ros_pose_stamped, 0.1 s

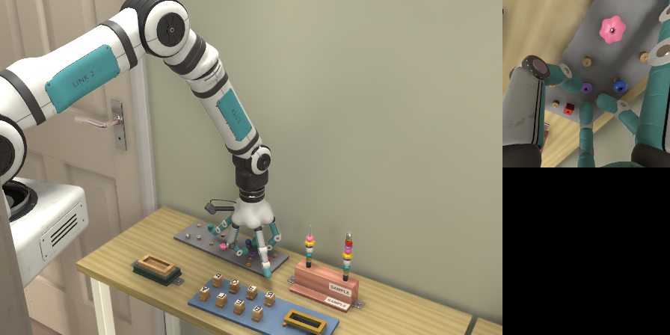R 551 -289 23, 0 0 -100, 78 -62 0, 25, tips 0 -21 133, 110 -36 132, 12 17 133, -12 16 133, -113 -37 129. Base. Camera -585 -613 832, 86 25 -44, 28 -96 0
pose: {position: {x: 0.5507, y: -0.2888, z: 0.0233}, orientation: {x: 0.901, y: 0.433, z: -0.003, w: 0.000}}
gripper: {position: 0.0252}
thumb: {thumb_x: 0.0000, thumb_y: -0.0206, thumb_z: 0.1326}
index: {index_x: 0.1099, index_y: -0.0356, index_z: 0.1320}
middle: {middle_x: 0.0124, middle_y: 0.0173, middle_z: 0.1328}
ring: {ring_x: -0.0116, ring_y: 0.0163, ring_z: 0.1329}
little: {little_x: -0.1131, little_y: -0.0369, little_z: 0.1289}
base: {forward: 0.0000, left: 0.0000, turn_left: 0.000}

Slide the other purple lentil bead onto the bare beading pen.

pose: {position: {x: 0.5509, y: -0.2886, z: 0.0138}, orientation: {x: 0.901, y: 0.433, z: 0.002, w: 0.002}}
thumb: {thumb_x: 0.0000, thumb_y: -0.0207, thumb_z: 0.1326}
index: {index_x: 0.1134, index_y: -0.0365, index_z: 0.1286}
middle: {middle_x: 0.0122, middle_y: 0.0170, middle_z: 0.1326}
ring: {ring_x: -0.0116, ring_y: 0.0164, ring_z: 0.1328}
little: {little_x: -0.1129, little_y: -0.0364, little_z: 0.1290}
base: {forward: -0.0002, left: 0.0002, turn_left: 0.000}
